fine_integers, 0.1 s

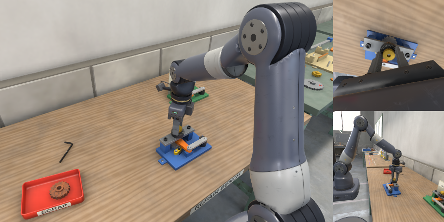R 488 -75 93, 0 0 -100, 56 -83 0, 35. Base. Camera 14 365 641, 63 -51 -59, -60 -80 5
48837,-7528,9276,-30032,-9141,10,3515,0,0,0

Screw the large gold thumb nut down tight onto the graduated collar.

48773,-7549,9326,-26999,-16017,31,4315,-2,-3,-4
